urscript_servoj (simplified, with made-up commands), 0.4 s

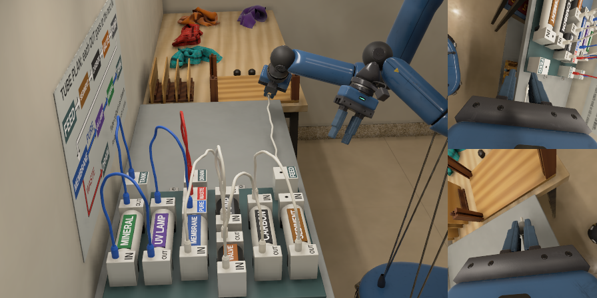R joints 16 10 95 -38 -92 -83, 478 -474 65, -1 -64 -77, -88 37 -30, 13. L joints -44 4 122 -36 -110 -67, 435 41 152, 50 29 -81, 86 -14 48, 29. Torso joints 726. Base. Camera 970 1288 848, -16 -86 -48, -98 20 -3
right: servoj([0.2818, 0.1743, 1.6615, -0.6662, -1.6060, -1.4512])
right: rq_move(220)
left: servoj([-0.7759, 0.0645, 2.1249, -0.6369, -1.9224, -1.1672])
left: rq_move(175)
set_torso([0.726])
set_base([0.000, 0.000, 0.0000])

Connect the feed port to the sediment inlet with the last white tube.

right: servoj([0.3714, 0.1309, 1.8187, -0.4386, -1.5973, -1.3750])
right: rq_move(255)
left: rq_move(174)
